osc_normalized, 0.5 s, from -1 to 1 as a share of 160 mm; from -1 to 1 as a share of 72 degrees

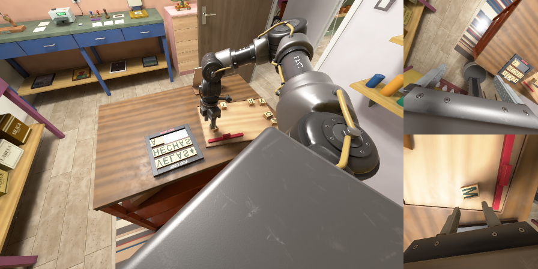R 436 -422 930, 0 0 -100, -97 25 0, 49. L 583 237 1314, 1 0 -100, 1 -100 0, 110. Base. Head -43 53. Camera 88 -51 1488, 45 -41 -79, -68 -73 -1

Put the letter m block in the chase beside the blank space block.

[-0.057, -0.125, -0.033, 0.005, -0.003, 0.006, 0.10, 0.000, 0.000, 0.000, 0.000, 0.000, 0.000, -1.00, 0.000, 0.000, 0.000, 0.000, 0.000]
